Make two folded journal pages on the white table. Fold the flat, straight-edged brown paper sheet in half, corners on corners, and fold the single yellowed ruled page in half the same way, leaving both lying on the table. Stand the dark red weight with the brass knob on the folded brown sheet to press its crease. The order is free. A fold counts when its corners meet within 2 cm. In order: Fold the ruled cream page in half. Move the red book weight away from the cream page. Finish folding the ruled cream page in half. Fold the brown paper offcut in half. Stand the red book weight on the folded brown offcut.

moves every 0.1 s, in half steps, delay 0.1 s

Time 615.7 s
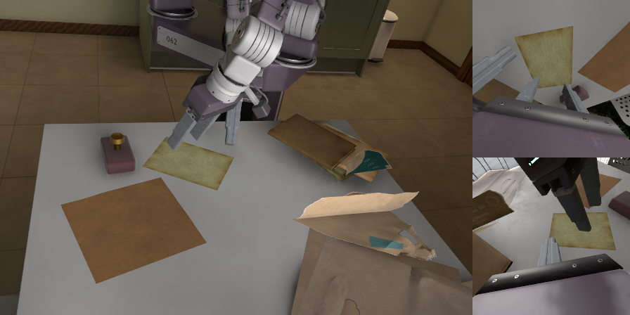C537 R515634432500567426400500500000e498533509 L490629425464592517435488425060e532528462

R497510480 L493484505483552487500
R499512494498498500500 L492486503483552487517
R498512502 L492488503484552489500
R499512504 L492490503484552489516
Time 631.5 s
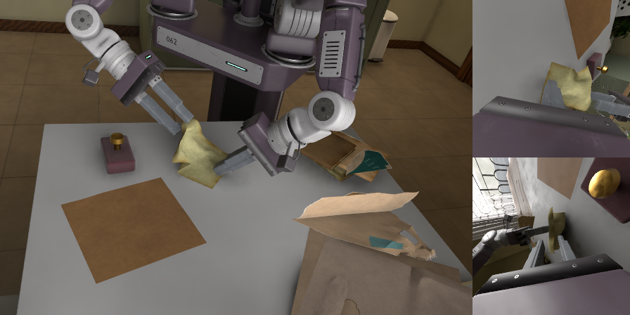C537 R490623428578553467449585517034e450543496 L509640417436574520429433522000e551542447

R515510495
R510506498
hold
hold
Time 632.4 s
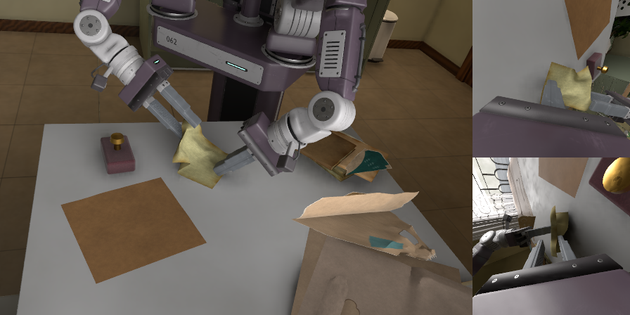C537 R494623427578552466450585516034e453544495 L509640417436574520429433522000e551542447

R494490503
R492492503500500500490
R490498504
R490502504500500500495
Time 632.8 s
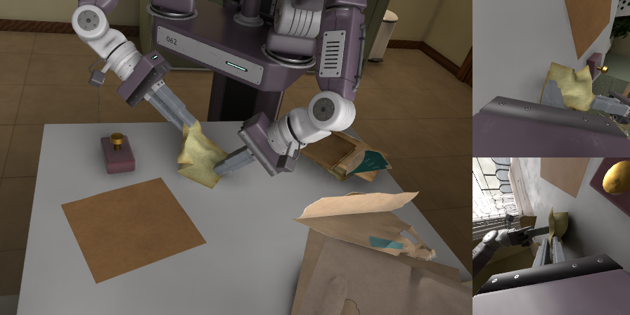C537 R492622427578553466450585516010e452543495 L509640417436574520429433522000e551542447

R492504503500500500495
R494504503
hold
hold
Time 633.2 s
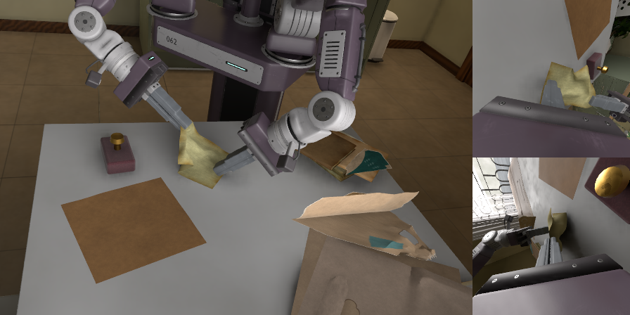C537 R491623427578553466450585516002e451543495 L509640417436574520429433522000e551542447

hold
R495502509498502502500
R489506516497508505500 L500504502
R483510521495512507500
R480514526493514509500
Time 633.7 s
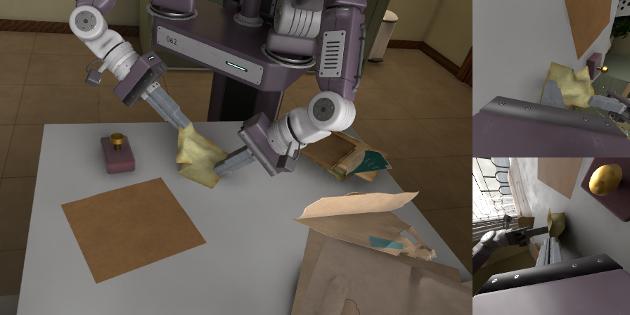C537 R490623429576553463449584516002e451542497 L509640417436574520429433522000e551542447

R480516528494516511500
R482518527494518513500
R484522527495518515500
R484524525495518515500
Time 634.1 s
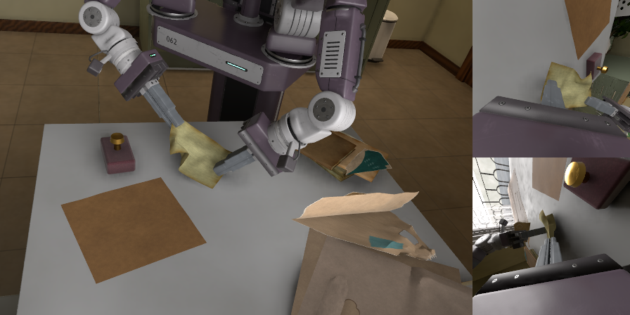C537 R486627434567557452445581519002e451536501 L509640417436574520429433522000e551542447

R487518520496512511500
R490510514499506506500
R492504510501502504500
R493500507
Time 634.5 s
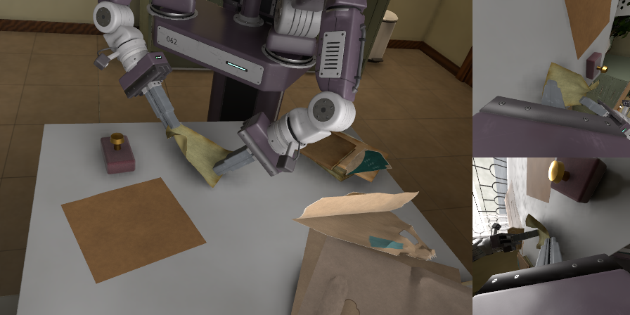C537 R484631437557560444440577522002e453534503 L509640418436574520429433522000e551542447

hold
R495498505
hold
hold
R495496505499500492500
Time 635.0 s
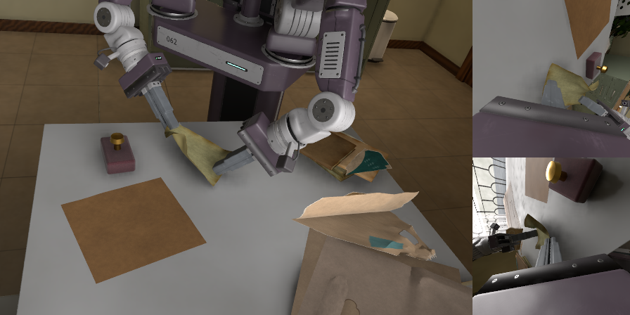C537 R483632438557561444440577522002e453534503 L508640418436574521430433522000e551542446

R494496503495502485508
R498494502493502483500
R502490502493500483522
R510488496493500483500
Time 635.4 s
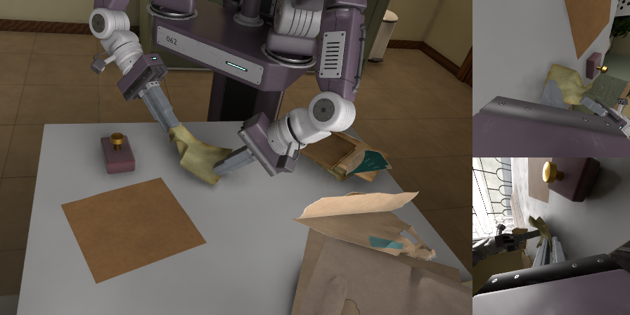C537 R483631438562553442448583520022e450536501 L509640418436574520429433522000e551542446

R513490494495500485510
R513492494496500490500
R513494494497500494500
R511496494 L500504502
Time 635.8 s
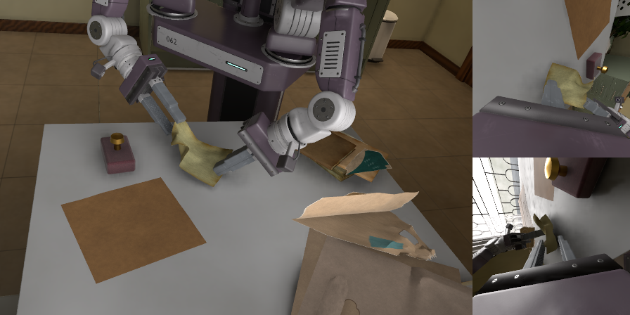C537 R486630437566545440455588517034e448539499 L509640417436574520429433522000e551542447

R510498496500498498500
hold
R502500500500500500503
hold
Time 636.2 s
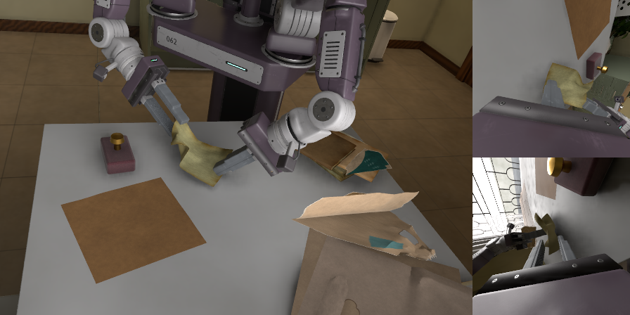C537 R487630436567544440456588517034e449540498 L509640417436574520429433522000e551542447

hold
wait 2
R497496492499504496503
R495492481499506494509
R495490468496510490500
